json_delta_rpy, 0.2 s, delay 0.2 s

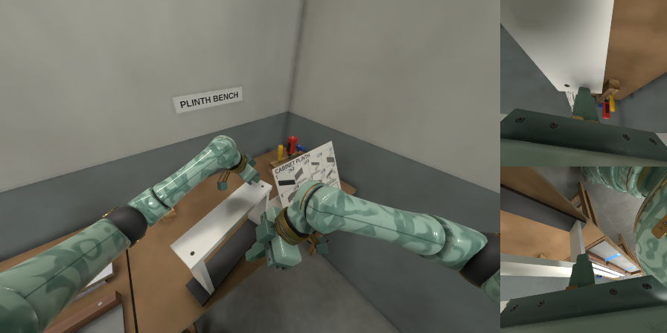R 294 41 291, -14 56 -82, -97 -24 0, 0. L 577 69 276, 41 -43 -80, 73 68 1, 0. Base. Head 9 38. Camera 113 15 695, 78 13 -61, 16 -99 0

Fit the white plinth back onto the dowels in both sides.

{"right": {"position": {"x": -0.3, "y": 0.1, "z": 0.3}, "rotation": {"roll": 0.0, "pitch": -0.2, "yaw": 0.0}}, "left": {"position": {"x": 0.1, "y": -0.1, "z": -1.8}}}
